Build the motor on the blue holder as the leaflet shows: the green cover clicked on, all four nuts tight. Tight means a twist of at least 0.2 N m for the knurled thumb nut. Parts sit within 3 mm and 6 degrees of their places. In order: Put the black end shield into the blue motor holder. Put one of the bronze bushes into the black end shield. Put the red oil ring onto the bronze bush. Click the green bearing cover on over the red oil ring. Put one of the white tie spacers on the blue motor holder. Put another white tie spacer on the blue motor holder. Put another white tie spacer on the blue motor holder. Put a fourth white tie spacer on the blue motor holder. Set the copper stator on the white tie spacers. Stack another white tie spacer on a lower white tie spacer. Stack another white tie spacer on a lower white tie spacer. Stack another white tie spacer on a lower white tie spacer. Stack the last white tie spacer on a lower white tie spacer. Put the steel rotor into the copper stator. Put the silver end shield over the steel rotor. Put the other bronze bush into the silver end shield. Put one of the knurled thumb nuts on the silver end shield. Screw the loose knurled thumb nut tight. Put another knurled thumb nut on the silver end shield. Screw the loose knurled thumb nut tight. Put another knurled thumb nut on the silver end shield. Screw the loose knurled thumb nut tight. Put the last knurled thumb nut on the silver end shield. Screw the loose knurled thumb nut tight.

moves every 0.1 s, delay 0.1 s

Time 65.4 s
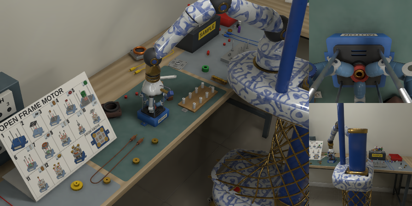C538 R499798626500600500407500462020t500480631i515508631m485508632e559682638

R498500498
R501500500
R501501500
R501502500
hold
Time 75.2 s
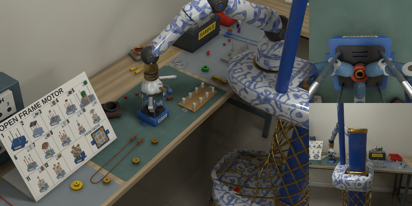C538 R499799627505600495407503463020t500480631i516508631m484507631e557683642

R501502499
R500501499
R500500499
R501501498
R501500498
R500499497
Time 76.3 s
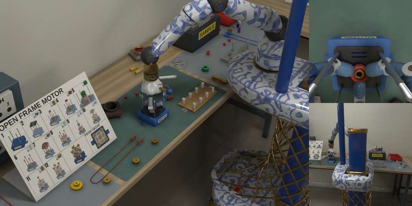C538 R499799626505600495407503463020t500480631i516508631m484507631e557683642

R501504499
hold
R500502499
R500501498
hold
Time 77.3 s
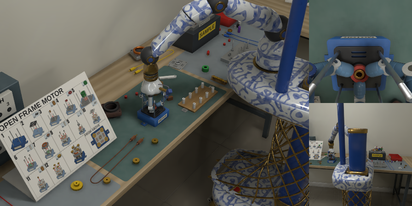C538 R499799626505600495407503463020t500480631i516508631m484507631e557683642

R498502498
R498501499
R498501500
R499500500
R500501499
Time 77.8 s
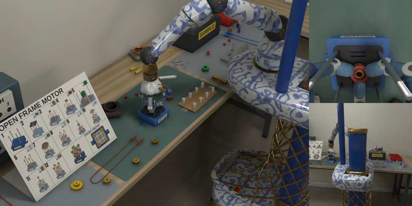C538 R499799626506600495407503463020t500480631i516508631m484507631e557684642

hold
R500502500
R501503500t500509494i489495493m510494494
R500503499
R499502500
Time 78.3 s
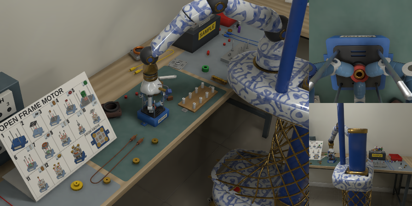C538 R499799626505600495407503463020t500480631i515508631m484507631e557684642

R499501502
hold
hold
R500500503
hold
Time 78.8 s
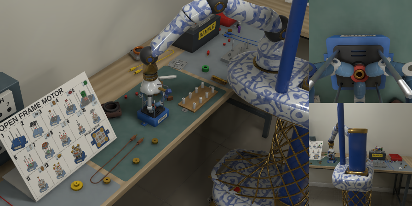C538 R498799626505600495407503463020t500480631i515508631m484507631e557683642

R500502502
R500502501
R500502501
R500503501
hold
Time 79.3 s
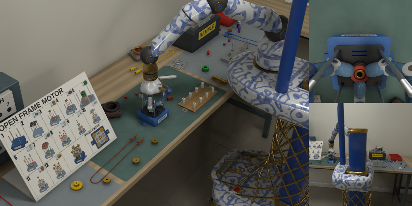C538 R499799627505600495407503463020t500480631i516508631m484507631e557683643

R500504501
R501504500
R500503501
R501501502
R501501501
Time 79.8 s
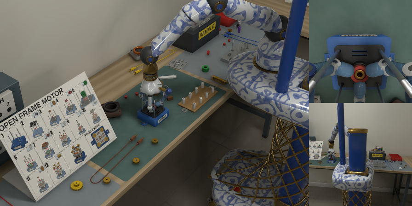C538 R499799627505600495407503463020t500481630i516508631m484508632e557683643

R501502500
hold
R501503500
hold
hold
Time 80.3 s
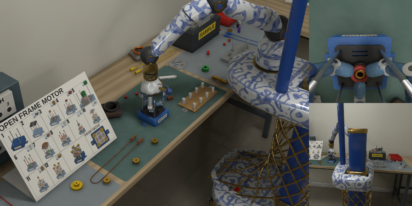C538 R499799627505600495407503463020t500481630i515508631m484508632e557683643

R502501500
R503501500
R503500500
R502499499
R501500499
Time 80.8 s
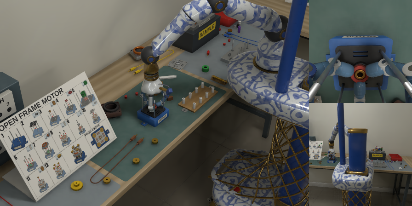C538 R500799627505600495407503463020t500481631i515508631m484508632e557683643

R500499499
R500499498t500509495m511494492
R501500498
R501501499
R501502499
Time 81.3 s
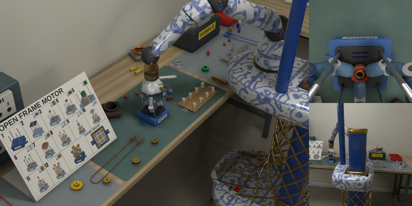C538 R500799626505600495407503463020t500481631i515508631m484508631e557683642

R501503499
hold
R500502499
R500501498
R501501497
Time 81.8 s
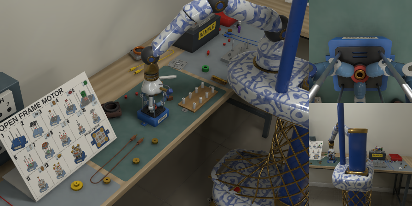C538 R500799626505600495407503463020t500481631i515508631m484508631e557683642

R501500497
R500499497
R499500499
R499501499
R500502499
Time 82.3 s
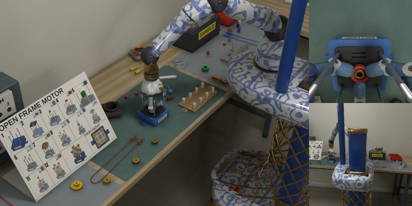C538 R499799626505600495407503463020t500481631i515508631m484508631e557683642

R500503499
hold
R500502498
R499501497
hold
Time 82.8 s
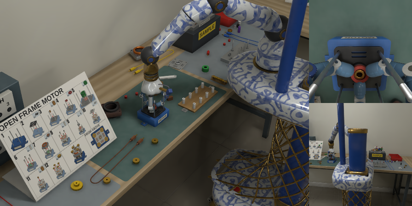C538 R499799626505600495407503463020t500481631i515508631m484508631e557683642

R501502499
R501502500
R501503500
hold
hold
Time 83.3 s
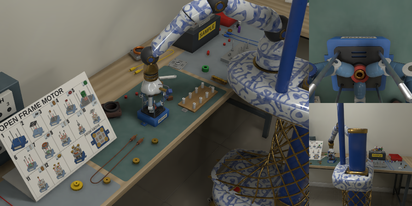C538 R499799626505600495407503462020t500481631i515508631m484508631e557683642

R500502498
R499502498
R499501498
R498500498
R499500499t500508495i490494493m511495494
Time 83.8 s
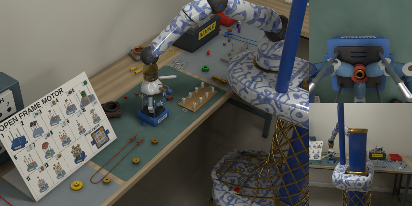C538 R499799626506600495407503463020t500481631i515508631m484508631e557683642

R500501499
R500502500
hold
R501503499
R500503499
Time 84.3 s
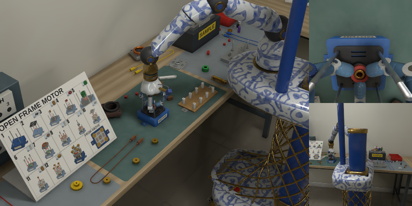C538 R499799626505600495407503463020t500481631i515508631m484508631e557683642

R498502500
R498501499
R498501499
R497500501
R499500501
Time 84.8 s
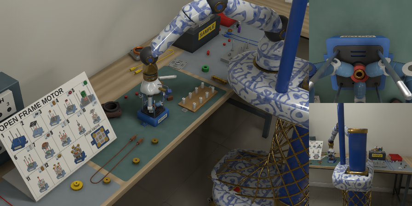C538 R498799626506600495407503463020t500480631i516508631m485508631e557684642

R500501500
R500502500
R500503500
hold
R499503500
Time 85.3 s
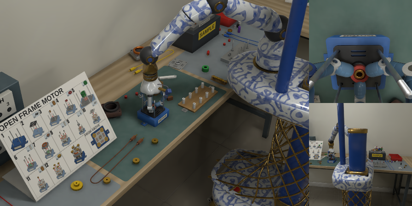C538 R498799626505600495407503463020t500480631i516508631m485508631e557684642

R499502501
R499501502
hold
R499500502
R500500502
R500501502
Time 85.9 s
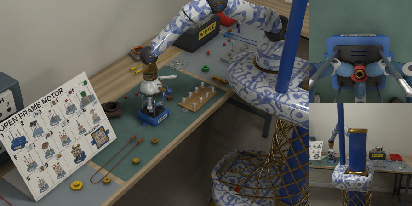C538 R498799626505600495407503463020t500480631i516508631m485508631e557684643

R500502501
hold
R501503501t500509495m510494494
R500503501
R500502502
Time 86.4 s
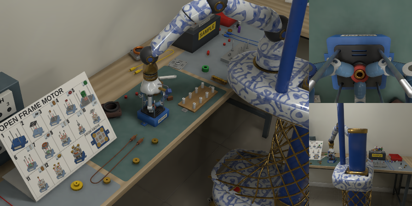C538 R498799626505600495407503463020t500481631i516508631m485508631e557684643

R502501503
hold
R501500502
R501500502
R501500501
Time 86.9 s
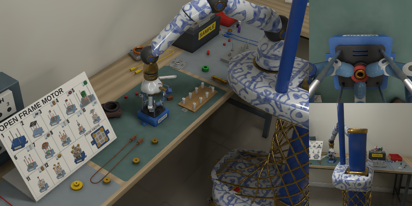C538 R499799627505600495407503463020t500481631i516508631m485508631e557683643

R501499499
R502499499
R501501500
R501502500
R501503500
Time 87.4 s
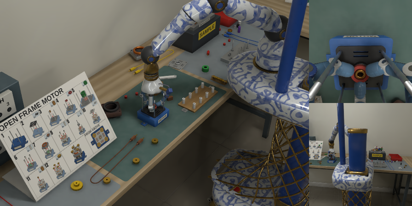C538 R499799627505600495407503463020t500481631i516508631m485508631e557683643

R500503500
hold
R501501499
R501500498
hold
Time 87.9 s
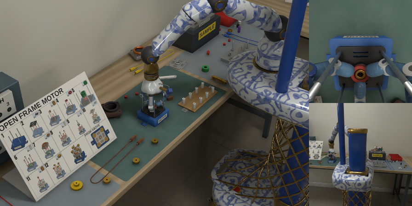C538 R500799627505600495407503463020t500481631i516508631m485508631e557683643

R501500498
R501499497i489494493m510493493
R501500498
R500502499
R501503499
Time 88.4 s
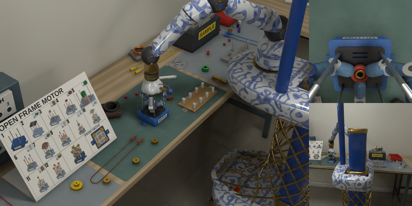C538 R500799626505600495407503463020t500481631i515508631m484508631e557683643

hold
R500503499
hold
hold
R501502499
R500501498
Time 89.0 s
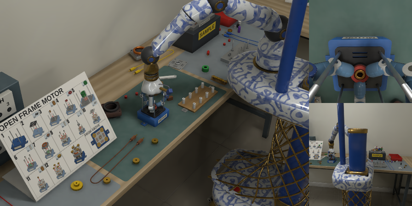C538 R500799626505600495407503463020t500481631i515508631m484508631e557683643

R500501497
hold
hold
R500500498t500506497i492496496m508495495
Rt500502499i498499499m503498499
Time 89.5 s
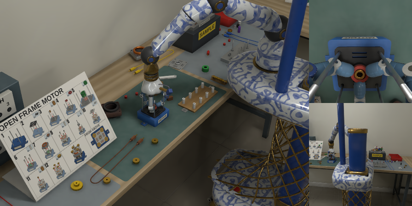C538 R499799626505600495407503463020t500481631i515508631m484508631e557683643

R500499498t500499500i501500500m499500500
Rt500498500i501501500m499501500
R501499498t500498500i502501500m499501500
R501495498t500497500i503502500m498501500
R501481498t500496500i504502500m497502500
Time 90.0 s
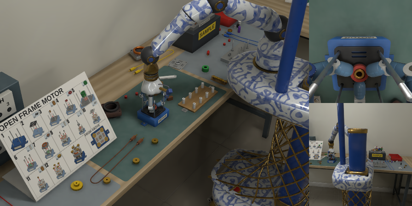C538 R499798626505600495407503463023t500479631i516509631m482509632e558682643

R501466498t500495500
R501455498
R503450501
R512459515
R521473530t500501500i501501500m499501500
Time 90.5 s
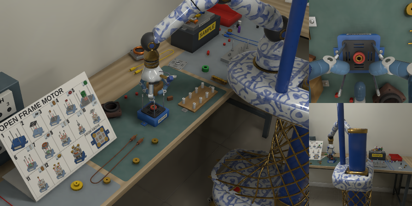C538 R500778626505600495407502463032t500474631i520511631m480511632e566669646

R527484539501500500500t500501501i501501501
R530491543t500501501i501501501m499502500
R531496545i501501501
R531498546501500500500
R531498545
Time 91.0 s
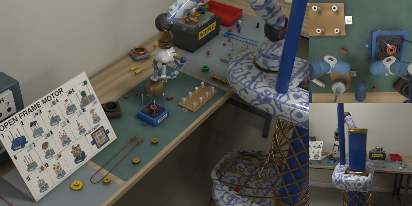C538 R514772646504600495407502463033t500475632i521512632m479512632e576658655

R532499545502500500500
R532501545e518488513
R531501544e516490512
R530502544501500500500
R531503544
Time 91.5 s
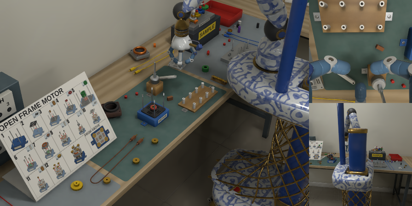C538 R533771673503600497407501463033t500475632i521512632m479513632e589649666

R531504544501500500500
R530505543
R531506543502500500500
R531508543
R530511543501500500500
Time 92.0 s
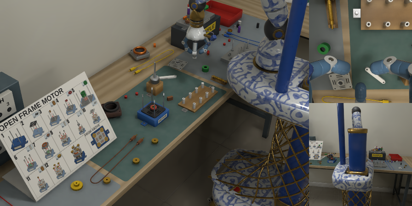C538 R550774697501600499407501462033t500475632i521512632m479513632e595647675

R528515541501500501500
R523524534
R517534525502501500500
R509540514
R503539504501500500500
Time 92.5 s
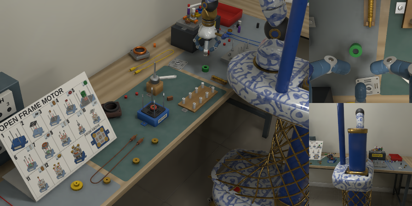C538 R562785714500600499407500463034t500475632i521512632m479513632e590651686

R500524500
hold
hold
hold
R499515500t500497500i503502500m497501500
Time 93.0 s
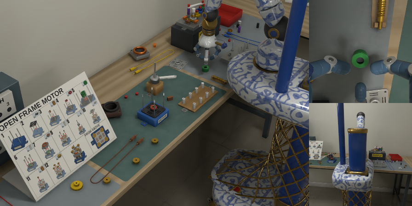C538 R563796715500600500407500463034t500475632i521512632m479513632e584657693

R499529500t500495500i505503500m495502500
R499529501
R500520501
R500510500
R500503500
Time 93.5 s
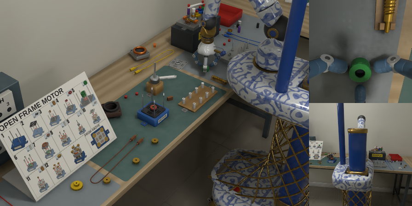C538 R563808715500600500407500463044t500470632i526515633m474514632e577666700

hold
hold
R500500500
R500501501
hold
hold
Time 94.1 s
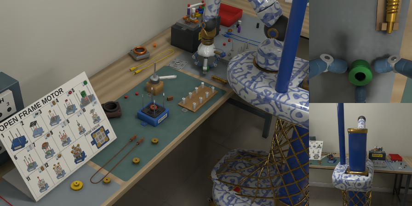C538 R562809716500600500407500463044t500470632i526515633m474515632e577666701

hold
Rt500503500i496497500m504498500
hold
Ri496498500m504498500
Rt500505500i496498500m504498500
R500500500i496498500m504498500
Ri496498500m504498500
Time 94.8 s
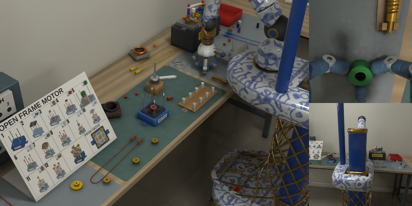C538 R562809716500600500407500463035t500474632i522512633m478512632e577666701

Rt500498501i499500500m501500500
Rt500502499i495497497m505497497
Rt500507496i490494493m510494493
Rt500510494i487492491m513493491
R500493500t500509495m512494493
R500482500i489494493
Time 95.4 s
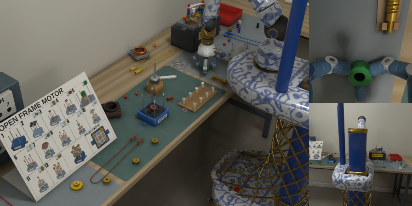C538 R562808716500600500407500463029t500476631i519510631m481511631e577665700

R498469497
R495459492
R489457484m511493493e519474460
R483460476e517478459
R478465469e515483464
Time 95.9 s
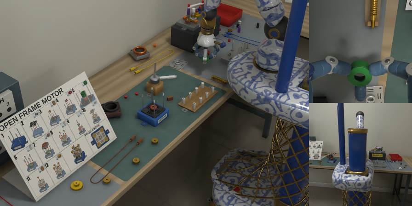C538 R560791712500600500407500463029t500477631i519511631m481511631e585655687

R475470465e512488469
R473475462
R472479461
R472483460
R471485460
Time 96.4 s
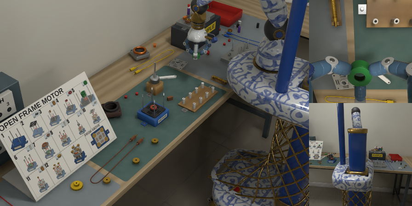C538 R545775691500600501407500463029t500477631i519511631m481511631e592648669

R471487459
R471490459
R470492458
R470492458
R470494458
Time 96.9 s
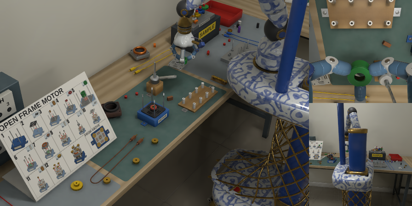C538 R528769668501600501407501463029t500477631i519511631m481511631e587650660

R470496458e484511480
R470498459
R470500458
R470502458
R470504458
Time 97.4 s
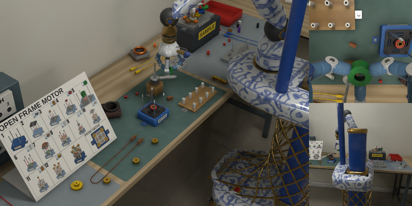C538 R513768647501600501407501463029t500477631i519511631m481511631e579656652

R472511460i490493494
R474520464499499501500
R481530475
R491541489
R498543498
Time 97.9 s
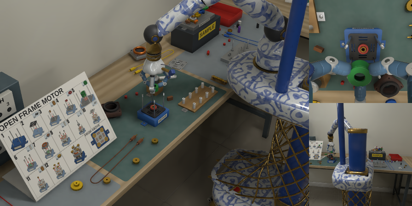C538 R499779626501600500407501462029t500476631i519511631m481511631e565673641

R500537501
R501525502e493512495
hold
R501502500
hold
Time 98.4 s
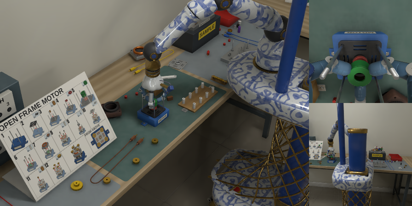C538 R499793626500600500407500462029t500476631i519511631m481511631e561678639

hold
R500500501
R499502501
R499504500
R500505500
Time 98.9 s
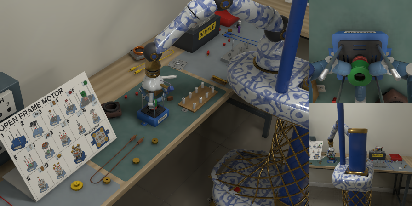C538 R499793627500600500407500462029t500476631i519511631m481511631e561679639

R501505500
R501505500
R500505500
R500505500
R500500500t500508495i490493495m511492494
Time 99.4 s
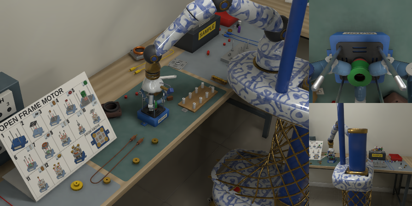C538 R499796627500600500407500462029t500476631i519511631m481511631e560680639

hold
hold
hold
hold
hold
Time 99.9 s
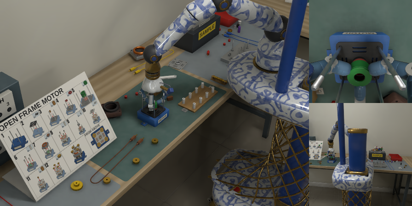C538 R499796627500600500407500462028t500476631i519510631m481510632e560680639

hold
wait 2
R500502500
hold
R500502501501500499500
hold
